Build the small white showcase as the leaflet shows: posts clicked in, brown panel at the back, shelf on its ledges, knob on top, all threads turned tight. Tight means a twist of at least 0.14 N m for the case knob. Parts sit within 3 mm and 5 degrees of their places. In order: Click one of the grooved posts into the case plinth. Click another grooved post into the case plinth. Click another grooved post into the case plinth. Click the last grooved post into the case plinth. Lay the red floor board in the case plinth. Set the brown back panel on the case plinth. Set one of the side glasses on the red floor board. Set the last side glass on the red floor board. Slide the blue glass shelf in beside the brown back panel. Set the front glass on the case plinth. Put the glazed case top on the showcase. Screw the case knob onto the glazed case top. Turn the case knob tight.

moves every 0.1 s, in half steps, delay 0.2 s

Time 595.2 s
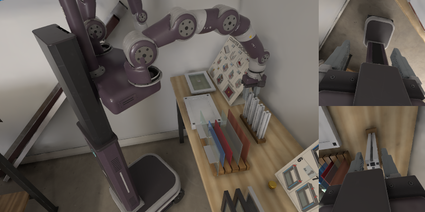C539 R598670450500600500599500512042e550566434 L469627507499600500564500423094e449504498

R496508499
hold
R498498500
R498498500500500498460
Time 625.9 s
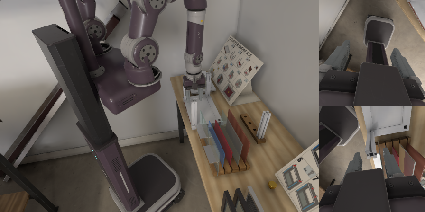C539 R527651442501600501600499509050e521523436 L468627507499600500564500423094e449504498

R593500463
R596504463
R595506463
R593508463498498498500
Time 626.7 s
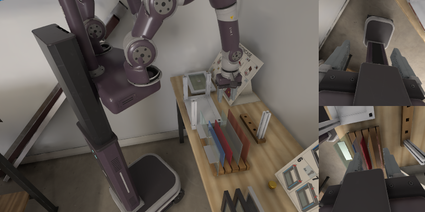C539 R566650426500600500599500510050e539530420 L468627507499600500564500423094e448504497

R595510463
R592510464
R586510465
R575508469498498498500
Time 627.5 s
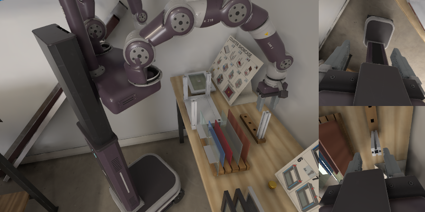C539 R601654413500600500599500512050e551549411 L469627506499600500564500423094e448504497

hold
R498498502
hold
hold
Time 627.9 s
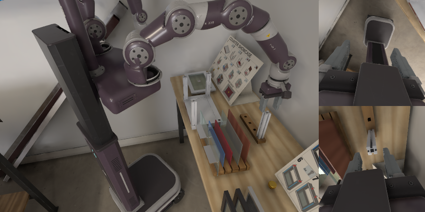C539 R602654412501600500599499512050e551549411 L469627506499600500564500423094e448504497

hold
R496496501
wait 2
R498512500500500500492
R498530500
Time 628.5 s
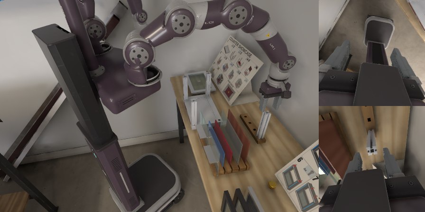C539 R602654412501600500599499512050e551549411 L469627506499600500564500423094e448504497

R498550500
R498564502
R498564502
R498558500
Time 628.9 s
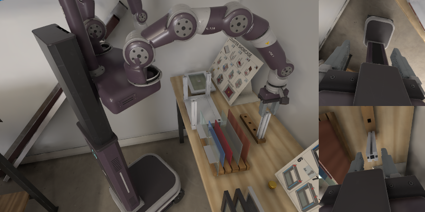C539 R602665412500600500599500512042e553558411 L469627506499600500564500423094e448504497

R498542500
R496524499
R498508502
hold
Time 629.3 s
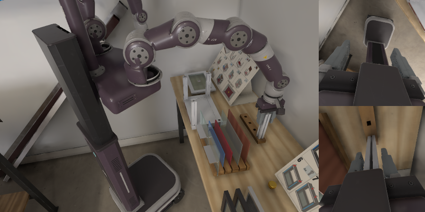C539 R602675412500600500599500512042e554567411 L469627506499600500564500423094e448504497

hold
R496498499500500500460
R496498499500500500460
R498498500500500500460
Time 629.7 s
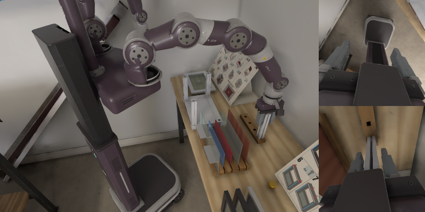C539 R602675412500600500599500512042e554568411 L469627507499600500564500423094e448504497

R498496500500500500490
R498496500500500500490
R498488502500500500490
R498478502
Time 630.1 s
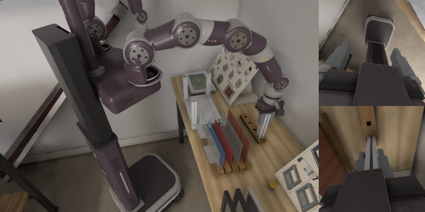C539 R602675412500600500599500512028e554568411 L469627506499600500564500423094e448504497

R496464499
R496454499
R498450500
R498452502
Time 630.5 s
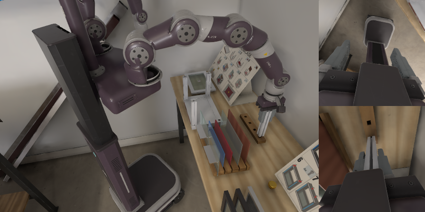C539 R602669412501600500599499512028e553561411 L469627506499600500564500423094e448504497

R498462502
R498474500
R498486500
hold
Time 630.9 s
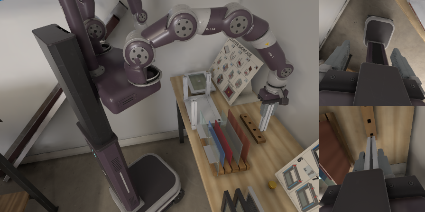C539 R602661412500600500599500512028e552555411 L469627507499600500564500423094e448504497

hold
hold
R488498510
R479498523
R468500543
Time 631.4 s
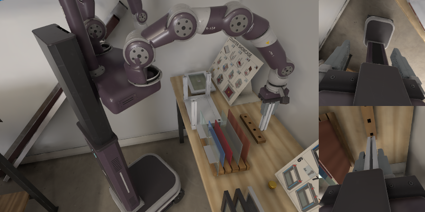C539 R602661413500600500599500512028e552554412 L469627506499600500564500423094e448504497

R454502559500502500500
R443504567500502500500
R436504569500502500500
R429504566
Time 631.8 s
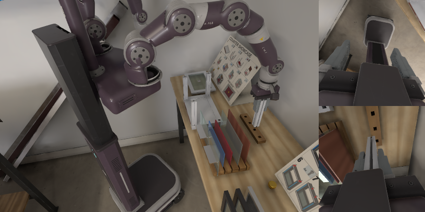C539 R594662423501600500599499511028e549550419 L469627507499600500564500423094e448504497

R424504557500502500500
R418504548
R413506543
R416506535502502502500
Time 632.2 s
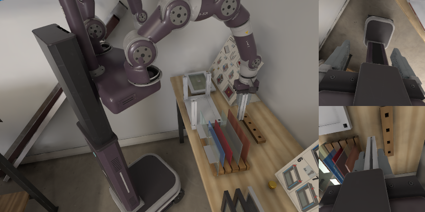C539 R579663437502600499600498510028e544544429 L469627507499600500564500423094e448504497

R425508529
R452514519
R478518508500500500500
R492512500
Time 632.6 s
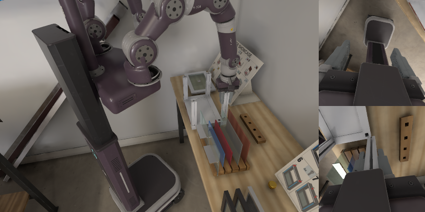C539 R562665445501600500600499509028e539543436 L468627507499600500564500423094e448504497

hold
hold
hold
hold
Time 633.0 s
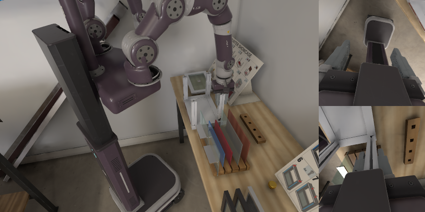C539 R561668445501600500600499509028e540544436 L469627507499600500564500423094e448504497

R500500502
R500504502
R500506500
R498508500
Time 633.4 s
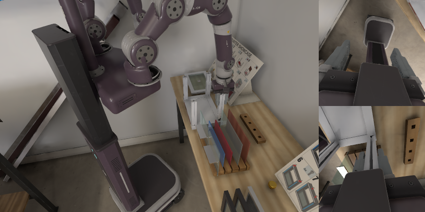C539 R561668445501600500600499509028e540545437 L468627507499600500564500423094e448504497

R498508500
R498508500
R498508500
R498508500
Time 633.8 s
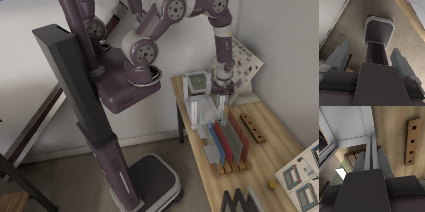C539 R561671445501600500600499509028e540547437 L469627507499600500564500423094e448504497

R498508500
R498508500
R498508500
R498510500
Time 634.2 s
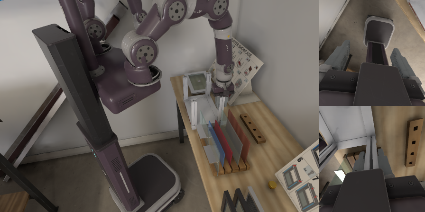C539 R561673445501600500600499509028e541549437 L469627507499600500564500423094e448504497

R498514500
R498516500
R500498500
R498498500
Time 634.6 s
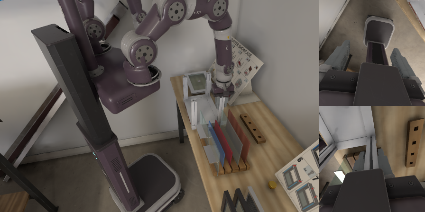C539 R561673445501600500600499509028e541550437 L468627506499600500564500423094e448504497

hold
hold
hold
hold
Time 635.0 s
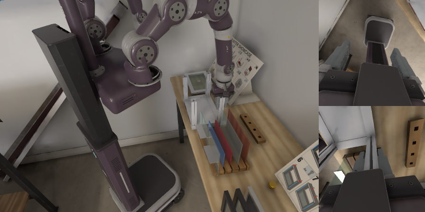C539 R561673445501600500600499509028e541549437 L469627507499600500564500423094e448504497

hold
R498496500
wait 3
R498496500500500500516
hold
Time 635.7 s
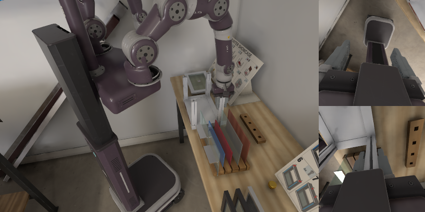C539 R561673445501600500600499509028e541549437 L469627507499600500564500423094e448504497

hold
hold
R498490500
R498478500
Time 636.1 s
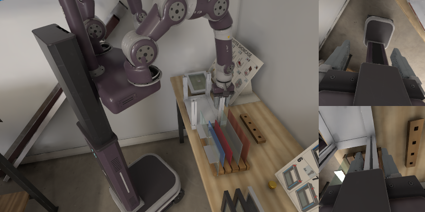C539 R561673445501600500600499509044e541549437 L468627507499600500564500423094e448504497

R496454499
R498426500
R498410498
R498404489
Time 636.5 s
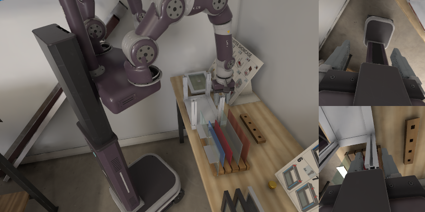C539 R561663445501600500600499509044e538540436 L469627507499600500564500423094e448504497

R504424466
R513464429
R520494406500498500500
R521508398
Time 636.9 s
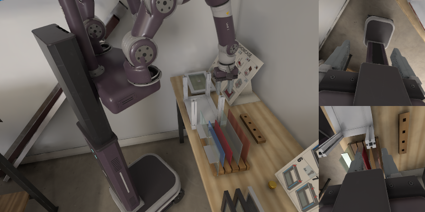C539 R562648437501600500600499509044e534527428 L468627507499600499564500423094e448504497

R521512398498498500478
R521514398498498500500
R519512402498498500500
R518512406498498500500
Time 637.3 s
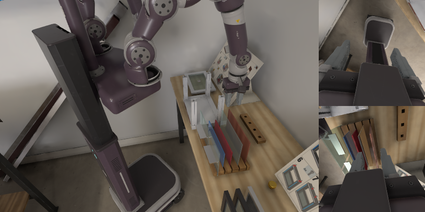C539 R567651415501600501599499511022e538530413 L469627506499600500564500423094e448504497

R512510423498498500500
R508506447
R504502470
R500500488
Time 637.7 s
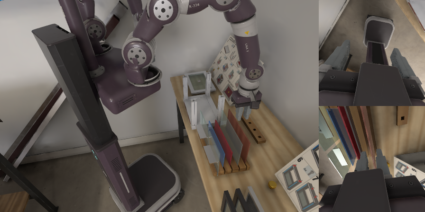C539 R571653398500600501599500512022e540533402 L469627506499600500564500423094e448504497

hold
hold
hold
B498504500
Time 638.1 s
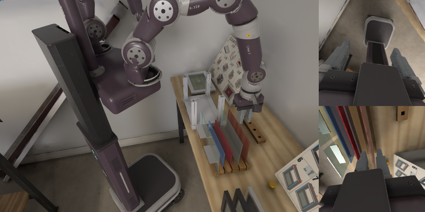C539 R571653397501600500599499512022e541533401 L469627507499600500564500423094e448504497

B491514500
B483527500
B478534500
B479532500
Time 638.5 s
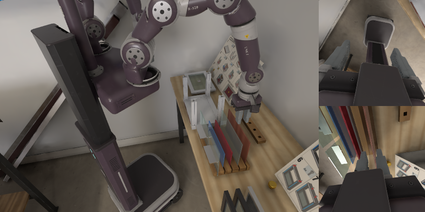C539 R566654398500600500599500512022e533533403 L463628508498600500564501423094e441504500

B484524500
R509504496
hold
hold
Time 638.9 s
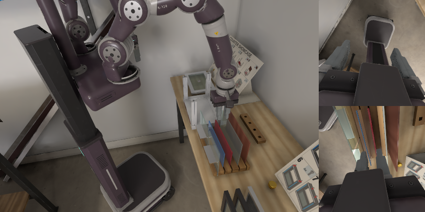C539 R550652403502600499599498512022e522533407 L447627513500600499564499423094e429504503

hold
hold
hold
hold
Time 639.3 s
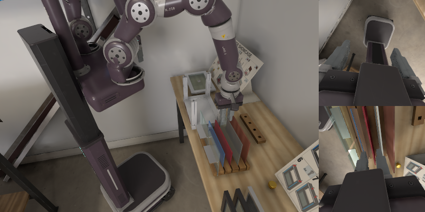C539 R554654402500600500599500512022e522533406 L451627512499600500564501423094e430504503

hold
hold
hold
R498508500
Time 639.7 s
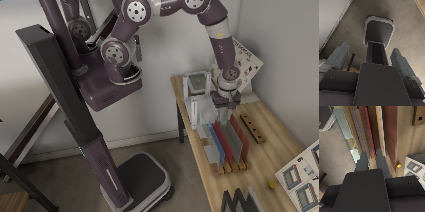C539 R553653402501600500599499512022e522533406 L450627512499600500564500423094e430504503

R496518501
R496522501
R498522500
hold
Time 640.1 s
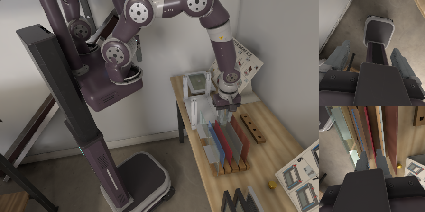C539 R553657402501600500599499512022e524536406 L450627512499600500564500423094e430504503

R498502500
hold
hold
hold
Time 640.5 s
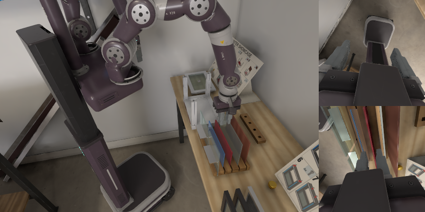C539 R553659402501600500599499512022e525538406 L451627512499600500564500423094e430504503

hold
R498512502500498500495
R496530501
R496552501
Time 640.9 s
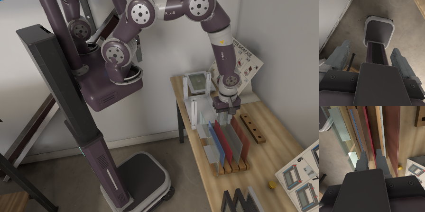C539 R553660402501600500599500512016e525539406 L450627512499600500564500423094e430504503

R496566499
R498568500
R498562502
R498542502
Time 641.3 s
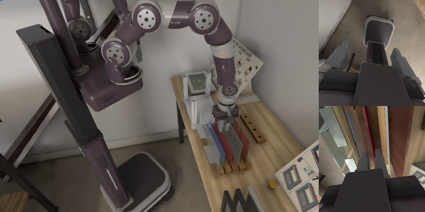C539 R553676402500600500599500513017e529551406 L451627512499600500564500423094e430504503

R496524499
R496510499
hold
hold
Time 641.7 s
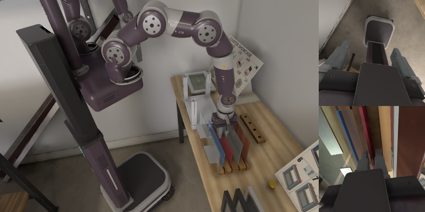C539 R553681402500600500599500513017e530558405 L450627512499600500564500423094e430504503

R500496500500500500483
hold
hold
hold
hold
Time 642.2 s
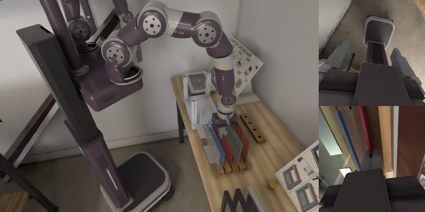C539 R553681402500600500599500513004e530558405 L451627512499600500564500423094e430504503

hold
R498484502
R498468502
R498450500
R498434500
R498416500
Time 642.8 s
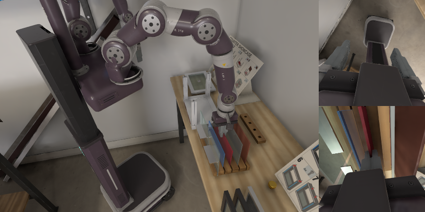C539 R553677402500600500599500513004e529552406 L451627512499600500564500423094e430504503

R496402501
R496396501
R498396500
R498396500
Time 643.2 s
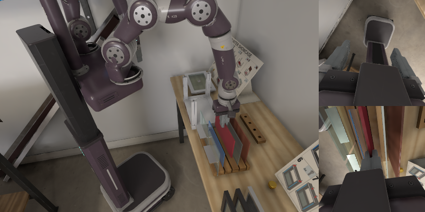C539 R553657402501600500599499513004e523534407 L450627512499600500564500423094e430504503

R497402506500500500500
R495418526500500490500
R493442550500500480500
R492468566501502472500
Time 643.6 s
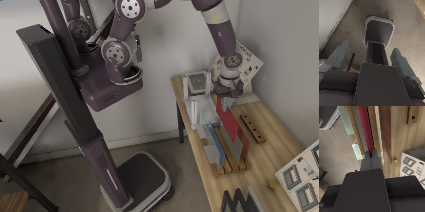C539 R553636403503600499599497513004e512518409 L451627512499600500564500423094e430504503

R492488576504502468500
R494494574508500467500
R493494568510500469500
R494496556509500475500
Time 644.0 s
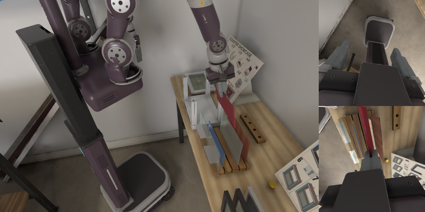C539 R552630418525597501596475512004e504513417 L450627512499600500564500423094e430504503

R495496546510498481500
R495496540509498485500
R494498533507500485500
R494498542510498481500
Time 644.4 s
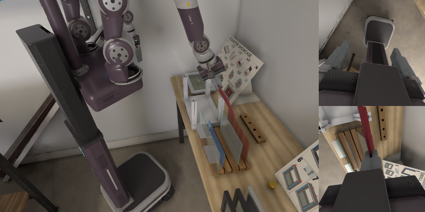C539 R551630429541591507590458510004e499514422 L450627512499600500564500423094e430504503

R492494562515496476500
R483498578515496474500
R473506587508498477500
R465514587501502482500
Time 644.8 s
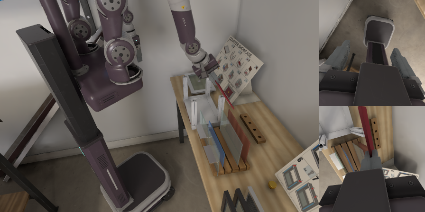C539 R550629441555582515583444507004e497517428 L450627512499600500564500423094e430504503

R461520588497504483500
R460522584493504484500
R459522580492506486500
R463518568494506491500
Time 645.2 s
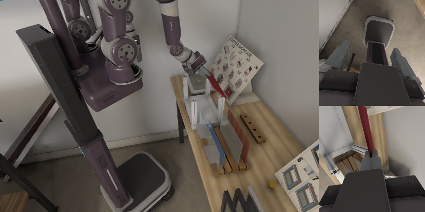C539 R543633461566574513574433505004e493524447 L450627512499600500564500423094e430504503

R473512548497502493500
R483506527499500496500
R494502511
hold
